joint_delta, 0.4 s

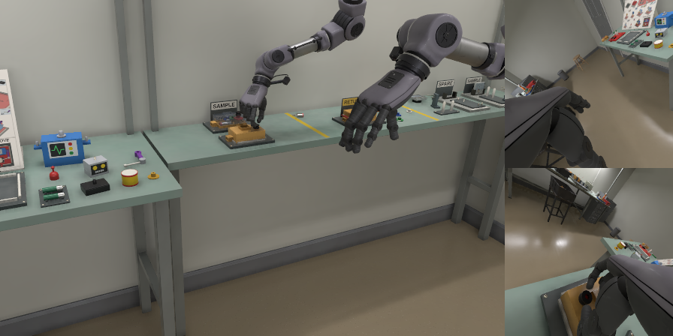R joints -19 19 95 45 -47 -46, 327 -323 57, 0 0 -100, 82 57 -1, 16, tips 15 23 109, 23 65 110, 5 44 67, -12 42 59, -27 39 54. L joints -10 30 119 21 -69 15, 435 379 271, 0 0 -100, -100 0 0, 96, tips 15 12 123, 26 -105 124, 5 -106 125, -16 -106 122, -40 -102 103. Torso joints 680. Base. Camera 1027 1029 587, -41 -81 -41, -90 44 3

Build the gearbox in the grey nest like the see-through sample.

R498501504499499503499t501502500i500502500m500499507r500498507l500499505 B500500500
